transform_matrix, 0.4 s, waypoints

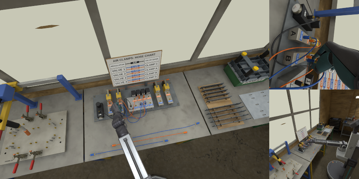R 912 172 115, 52 -51 -68, 71 71 0, 0, tips 16 38 122, 16 61 122, 7 33 73, -8 30 66, -17 31 59. Base. Camera 493 103 1165, 47 -7 -88, -19 -98 -2
matrix: -0.483 0.705 0.519 0.912 0.483 0.709 -0.514 0.172 -0.730 0.002 -0.683 0.115; gripper: 0.000; thumb: 0.016 0.038 0.122; index: 0.016 0.061 0.122; middle: 0.007 0.033 0.073; ring: -0.008 0.030 0.066; little: -0.017 0.031 0.059
base: 0.000 0.000 0.000

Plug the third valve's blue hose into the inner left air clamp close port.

matrix: -0.491 0.705 0.512 0.912 0.478 0.709 -0.519 0.172 -0.729 -0.010 -0.685 0.110; thumb: 0.017 0.044 0.120; index: 0.017 0.056 0.121; ring: -0.008 0.030 0.064; little: -0.017 0.031 0.060
